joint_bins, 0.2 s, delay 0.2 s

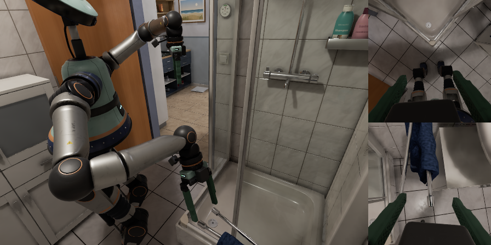R joints 35 74 -45 110 -129 90 -93, 404 -465 897, 15 -37 -92, -83 -55 8, 80. L joints 121 10 -93 80 -61 98 -109, 411 3 1170, 0 0 -100, 0 -100 0, 80. Torso joints 375. Camera 303 -842 1408, 13 87 -48, 98 -18 -6

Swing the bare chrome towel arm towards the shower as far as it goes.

137 118 112 129 114 126 139 255 128 128 128 128 128 128 128 255 128
